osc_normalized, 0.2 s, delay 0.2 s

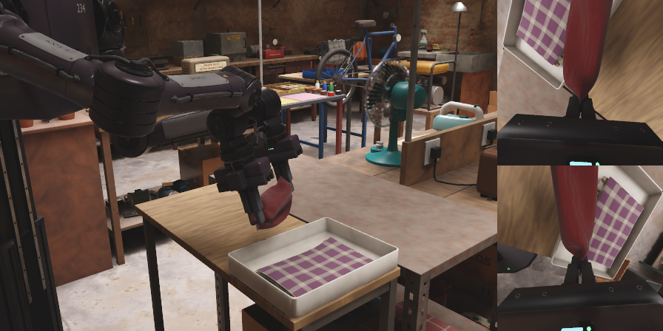R 492 -6 124, 27 -7 -96, 93 -24 28, 5. L 542 173 125, 27 -8 -96, -93 25 -28, 4. Base. Camera 631 -893 526, -16 94 -30, 99 16 -3

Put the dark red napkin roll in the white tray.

[-0.002, -0.013, -0.017, 0.005, 0.023, -0.171, 1.00, 0.115, -0.071, -0.013, 0.021, 0.024, -0.174, 1.00, 0.000, 0.000, 0.000]
